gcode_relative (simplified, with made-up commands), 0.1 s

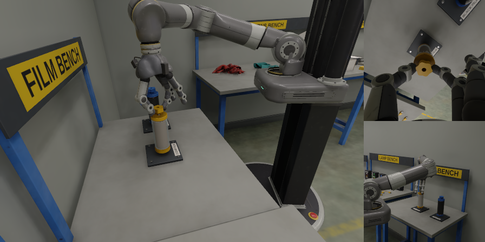R 577 320 201, -1 0 -100, -62 -78 0, 32, tips 0 -30 175, 30 100 175, 0 26 177, -30 99 175. Base. Camera 428 913 462, 10 -88 -47, -99 -9 -5

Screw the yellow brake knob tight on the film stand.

G91 G1 X0.1 Y-0.3 Z0.0 A0.0 B0.0 C-1.8 S18.2
M100 (thumb) 0.0 -5.9 1.5
M100 (middle) 0.0 7.7 2.6
M100 (ring) 0.0 2.2 -1.4
